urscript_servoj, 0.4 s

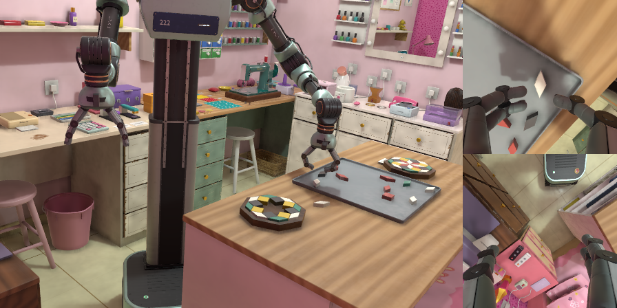R joints 29 7 85 7 -114 -91, 552 -282 242, 0 0 -100, 0 100 0, 126, tips 0 -75 146, 12 74 147, -12 74 147. L joints -13 41 87 42 -75 62, 347 479 62, 0 0 -100, -44 -90 0, 36, tips 0 27 130, 12 -26 131, -12 -26 131. Torso joints 931. Base. Camera 1734 -225 629, -91 24 -33, 23 97 8
servoj([0.5036, 0.1199, 1.4843, 0.1144, -1.9883, -1.5834]) # right
rq_move(0) # right
set_thumb([0.000, -0.075, 0.146]) # right
set_index([0.012, 0.074, 0.147]) # right
set_middle([-0.012, 0.074, 0.147]) # right
servoj([-0.2268, 0.7232, 1.5265, 0.7318, -1.3059, 1.0846]) # left
rq_move(182) # left
set_thumb([0.000, 0.027, 0.130]) # left
set_index([0.012, -0.026, 0.131]) # left
set_middle([-0.012, -0.026, 0.131]) # left
set_torso([0.931])
set_base([0.000, 0.000, 0.0000])

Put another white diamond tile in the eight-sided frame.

servoj([0.5041, 0.1196, 1.4834, 0.1140, -1.9882, -1.5835]) # right
servoj([-0.2076, 0.6862, 1.4774, 0.7028, -1.2870, 1.0533]) # left
set_thumb([0.000, 0.028, 0.130]) # left
set_base([0.000, 0.000, 0.0002])
